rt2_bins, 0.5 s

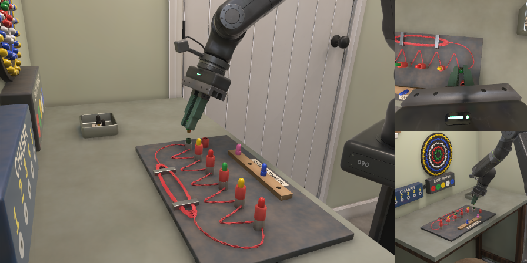R 513 -346 78, 42 -9 -91, -22 -97 -1, 11. Base. Camera 983 146 318, -66 -66 -36, -71 70 3

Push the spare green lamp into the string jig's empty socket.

0 128 128 121 128 128 128 254 128 128 128
